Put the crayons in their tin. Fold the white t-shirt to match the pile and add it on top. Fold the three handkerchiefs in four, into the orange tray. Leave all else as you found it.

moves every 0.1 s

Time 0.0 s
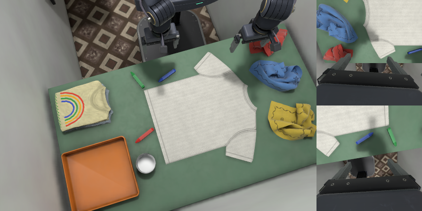C575 R502714365500600500402500480110e463606413 L584702360500600500402500480110e598610430

R500499501 L500499501
B503498501
B511492503
B522483506
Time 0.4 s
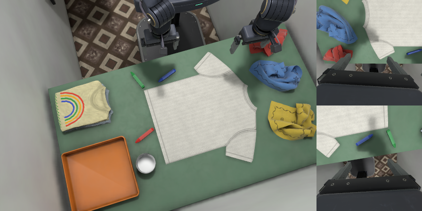C575 R502714362500600500402500479110e463606410 L584702357500600500402500479110e597610428

B531476508
B540470510
B545467512
B548464513
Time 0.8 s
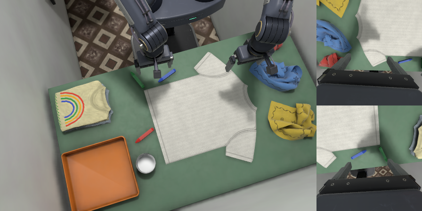C575 R496714340500600500403500476110e456606389 L578702338500600500403500476110e590610411

B549464513
B546466512
B541470511
B534475509
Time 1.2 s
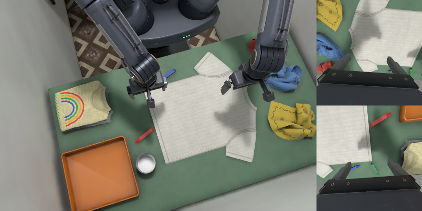C575 R490714317500600500404500472110e449606364 L572702318500600500404500472110e582610391

B525481506
B514488504
hold
hold
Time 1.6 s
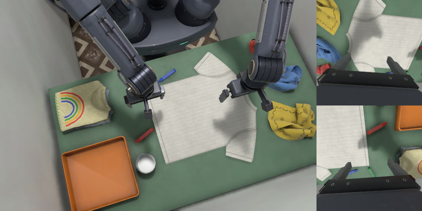C575 R489714311500600500404500471110e446606355 L571702313500600500404500471110e579610384

hold
hold
hold
hold
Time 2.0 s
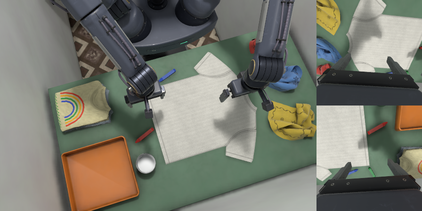C575 R489714311500600500404500471110e446606355 L571702313500600500404500471110e579610383

hold
R499501505500499500460
R497504510500497500460
R494507517500494500460
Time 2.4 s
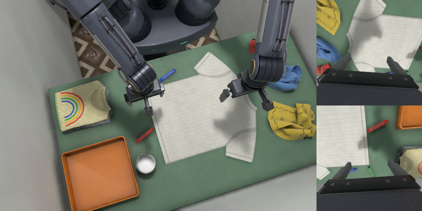C575 R488715314500600500405500468110e446606356 L571702313500600500404500471110e579610383

R492510524500491500500
R491512529500489500500
R490514533500488500460
R489516535500487500460
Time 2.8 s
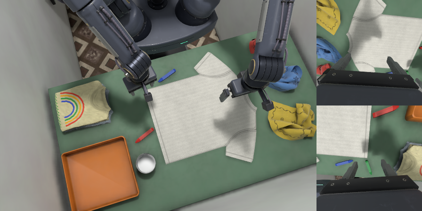C575 R484722327500600500412500452070e443605359 L571702313500600500404500471110e579610383

R489516534500487500469
R490518529500489500500
R492522525500491500500
R494524517500494500500
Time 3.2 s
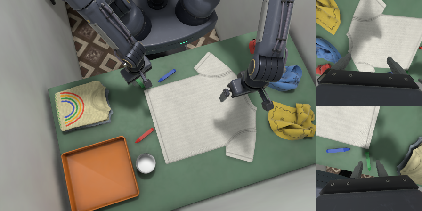C575 R479731338500600500421500439039e443605359 L571702313500600500404500471110e579610383

R497522510500497500500
R499517505
R499511502
R499506501
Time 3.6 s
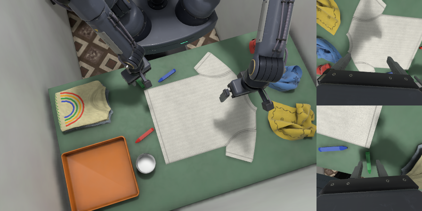C575 R479737340500600500422500438039e449607353 L571702313500600500404500471110e579610383

R500501501
hold
hold
R500502501
R500505501
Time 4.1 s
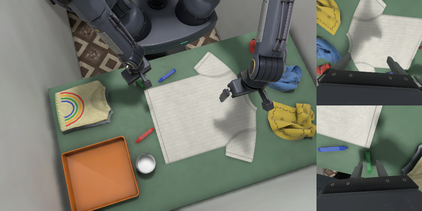C575 R479738340500600500422500438039e450608352 L571702313500600500404500471110e579610383

R500509501
R501513501
R501515501
R501514501
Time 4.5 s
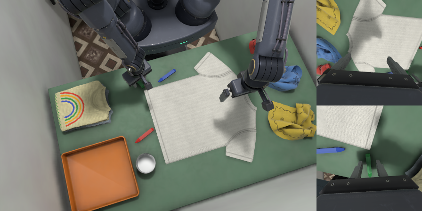C575 R479744340500600500422500438039e457610347 L571702313500600500404500471110e579610383

R501509502
R500506502
hold
hold
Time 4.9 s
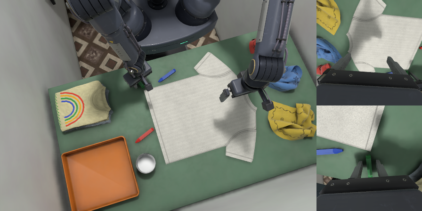C575 R479747340500600500422500438039e462612344 L571702313500600500404500471110e579610383

hold
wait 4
R500500501500500500494
hold
R500499501
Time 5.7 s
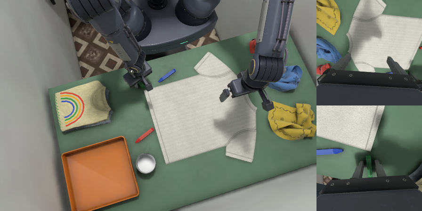C575 R479747340500600500422500438033e462612344 L571702313500600500404500471110e579610383

R500499501500500500494
hold
R499500501500500500494
hold
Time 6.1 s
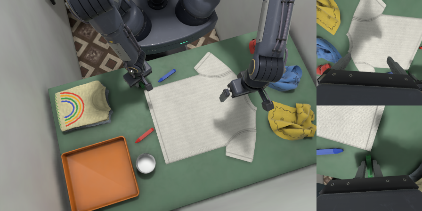C575 R479747340500600500422500438021e462612344 L571702313500600500404500471110e579610383

R500500501499500500494
hold
R500499501500500500494
hold
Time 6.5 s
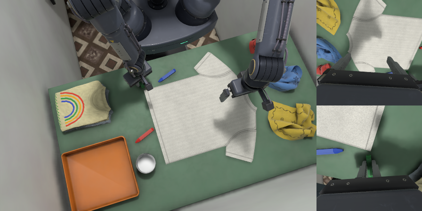C575 R479747341500600500422500438015e462612345 L571702313500600500404500471110e579610383

hold
hold
hold
R500495500
R501488499
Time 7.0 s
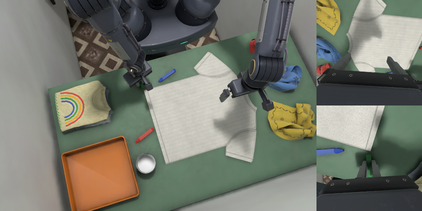C575 R480745340500600500422500438015e461611345 L571702313500600500404500471110e579610383

R500480497499500499500
R500473492498501499500
R501471485497502498500
R502472477494503496500
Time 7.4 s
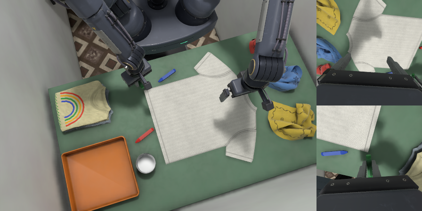C575 R480734335503600496420500439015e447607354 L571702313500600500404500471110e579610383

R502475470492504495500
R503478466491505494500
R503478463490506494500
R503478463489506494500
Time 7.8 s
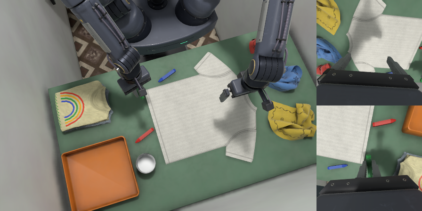C575 R481724319511598481416499446015e440604362 L571702313500600500404500471110e579610383

R503478463489505493500
R502479464490505493500
R502481464490505494500
R503483464488505494500
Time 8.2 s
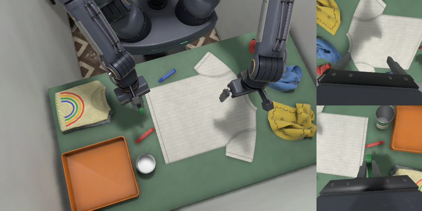C575 R483715303518592465412500453015e438604365 L571702313500600500404500471110e579610383

R504487464487504494500
R503491466487504494500
R502494474489503496500
R502497483492502497500
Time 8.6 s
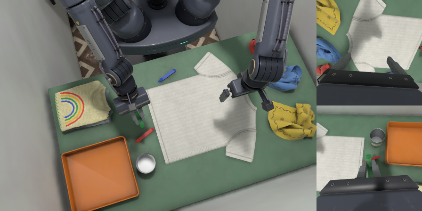C575 R484712289523583449410499457015e443604363 L571702313500600500404500471110e579610383

R502498486493502497500
R502500488494502497500
R502499486494501497500e553499499
R502496476490502497500
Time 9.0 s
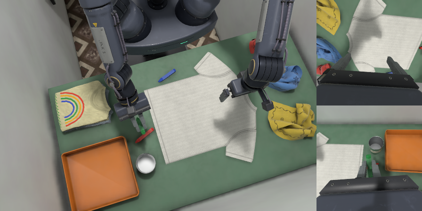C575 R486712282526577441409500459015e459603362 L571702313500600500404500471110e579610383

R503494468486504495500
R502494464484504494500
R501495463483504495500
R501496464484504495500e542529477
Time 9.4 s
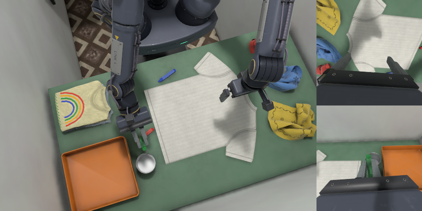C575 R487710266528559424406498465015e484610356 L571702313500600500404500471110e579610383

R502497465485504494500
R502498469486504494500
R501498474488503495500
R500499481491502497500
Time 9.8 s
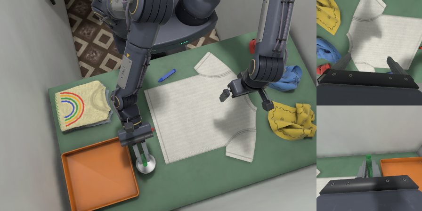C575 R489709253528541413405499469015e496622346 L571702313500600500404500471110e579610384

R500499489495502498500
R500499496498501499500
hold
hold
R499500501
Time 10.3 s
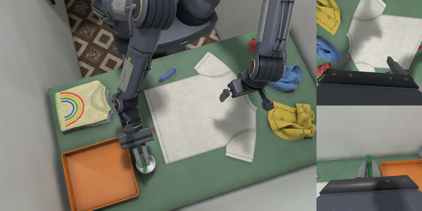C575 R489709251527538411405500470015e497625344 L571702313500600500404500471110e579610384

R499503501
R499506500e506509495
R499512499
R499517499
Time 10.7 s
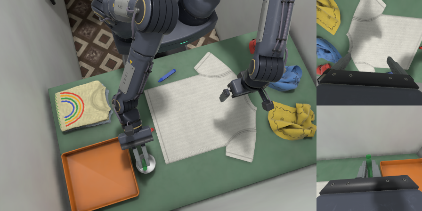C575 R488712251527538412405500470015e499628342 L571702313500600500404500471110e579610384

R498521499
R497523498
R497522498
R498519499
